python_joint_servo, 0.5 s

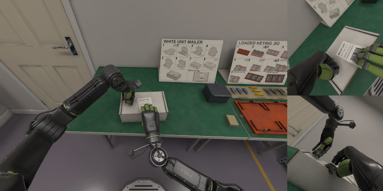R joints 7 19 -59 113 -78 -52 85, 445 -1 102, 87 15 -47, 46 7 88, 9, tips 15 35 124, 21 59 125, 4 59 125, -12 60 121, -28 61 110. L joints 54 24 -51 98 49 -92 34, 496 73 101, -27 1 -96, -90 35 25, 0, tips 15 -41 124, 21 -51 125, 4 -50 125, -12 -51 122, -28 -53 109. Torso joints 445. Base. Head 0 47. Camera 102 0 584, 68 0 -73, 0 -100 0
right.servo_j([0.117, 0.336, -1.022, 1.977, -1.363, -0.905, 1.483])
right.gripper.move(0.009)
right.move_thumb(0.015, 0.035, 0.124)
right.move_index(0.021, 0.059, 0.125)
right.move_middle(0.004, 0.059, 0.125)
right.move_ring(-0.012, 0.060, 0.121)
right.move_little(-0.028, 0.061, 0.110)
left.servo_j([0.941, 0.421, -0.884, 1.706, 0.849, -1.612, 0.594])
left.gripper.move(0.000)
left.move_thumb(0.015, -0.041, 0.124)
left.move_index(0.021, -0.051, 0.125)
left.move_middle(0.004, -0.050, 0.125)
left.move_ring(-0.012, -0.051, 0.122)
left.move_little(-0.028, -0.053, 0.109)
torso.move(0.445)
base.move(0.000, 0.000, 0.000)
head.move(-0.001, 0.819)

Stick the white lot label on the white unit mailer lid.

right.servo_j([0.115, 0.335, -1.024, 1.969, -1.373, -0.905, 1.492])
right.gripper.move(0.000)
right.move_thumb(0.015, 0.043, 0.124)
right.move_index(0.021, 0.051, 0.125)
right.move_middle(0.004, 0.051, 0.125)
right.move_ring(-0.012, 0.051, 0.121)
right.move_little(-0.028, 0.053, 0.109)
left.servo_j([0.931, 0.422, -0.889, 1.705, 0.841, -1.602, 0.594])
left.move_thumb(0.016, -0.045, 0.123)
left.move_index(0.021, -0.048, 0.124)
left.move_middle(0.004, -0.050, 0.124)
